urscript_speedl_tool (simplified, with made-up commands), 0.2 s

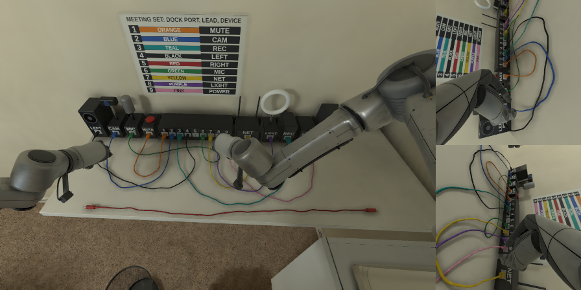R 47 529 463, 31 77 56, -85 -5 53, 9, tips 16 32 134, 16 69 135, 7 47 80, -11 43 71. L -414 532 424, -43 77 48, -74 0 -67, 8, tips 16 -34 134, 16 -68 135, 7 -47 80, -11 -43 71. Base. Head 0 47. Camera 631, 0 73 68, 100 0 0

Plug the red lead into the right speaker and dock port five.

right: speedl(in_tool([-0.044, -0.220, 0.024, 0.30, -0.03, 0.37]), a=5)
right: rq_move(232)
right: set_thumb([0.000, 0.000, 0.000])
right: set_index([0.000, 0.000, 0.000])
right: set_middle([0.000, 0.000, 0.000])
right: set_ring([0.000, 0.000, 0.000])
left: speedl(in_tool([0.031, 0.051, -0.035, -0.24, 0.01, -0.31]), a=5)
left: rq_move(236)
left: set_thumb([0.000, 0.000, 0.000])
left: set_index([0.000, 0.000, 0.000])
left: set_middle([0.000, 0.000, 0.000])
left: set_ring([0.000, 0.000, 0.000])
set_base([0.000, 0.000, 0.00])
set_head([0.00, 0.00])
